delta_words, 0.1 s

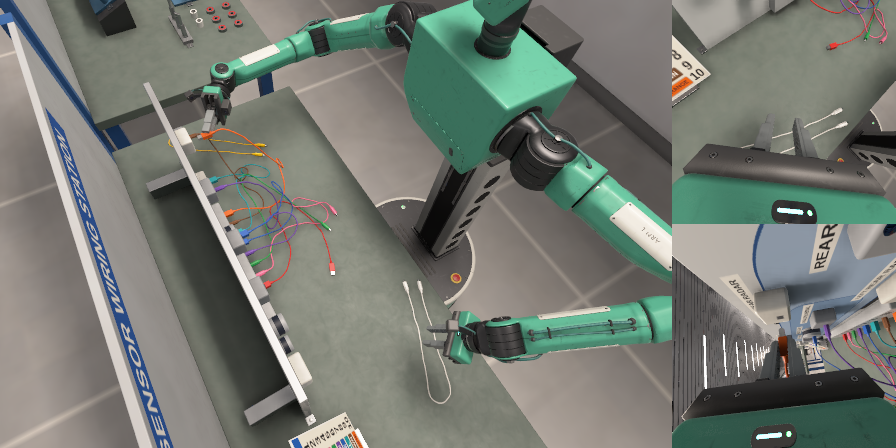R -331 907 783, -8 1 -100, 0 100 1, 12. L 271 1032 247, -54 81 21, 37 1 93, 27. Base. Camera 1216, 3 88 48, 100 -3 0

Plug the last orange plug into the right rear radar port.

R right 1 tipaway 0 close 12 L right 0 B500500500
